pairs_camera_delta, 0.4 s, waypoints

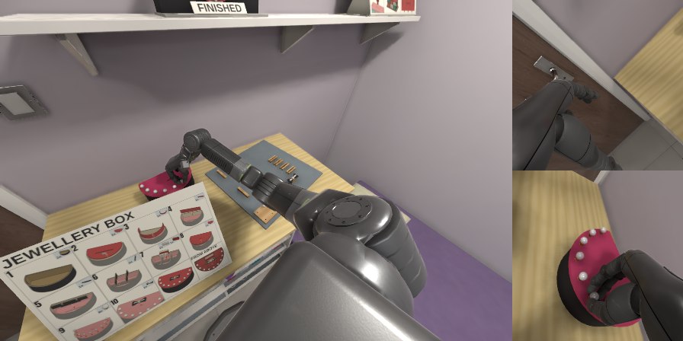R -309 41 708, -3 71 70, -100 -4 0, 4, tips 15 37 124, 24 55 125, 5 56 125, -10 43 56, -22 42 51. L -742 180 291, -1 72 69, 35 65 -67, 96, tips 15 13 123, 23 -104 125, 6 -106 126, -10 -40 66, -21 -39 59. Base. Head -47 43. Camera 629, 2 -72 -70

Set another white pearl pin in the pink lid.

R: position x=+2 y=+6 z=+5 rotation rx=+0.0 ry=-0.2 rz=+0.2 grip=-4 thumb thumb_x=+1 thumb_y=+17 thumb_z=-6 index index_x=-2 index_y=-9 index_z=-4 middle middle_x=+0 middle_y=-10 middle_z=-5 ring ring_x=+0 ring_y=+0 ring_z=+0 little little_x=+0 little_y=+0 little_z=+1 | L: position x=-1 y=+0 z=+0 rotation rx=-0.5 ry=+0.2 rz=+0.5 thumb thumb_x=+0 thumb_y=+0 thumb_z=+0 index index_x=+0 index_y=-2 index_z=+0 middle middle_x=+0 middle_y=+0 middle_z=+0 little little_x=+0 little_y=+0 little_z=+0 | base forward=+0 left=+0 turn_left=-0.1
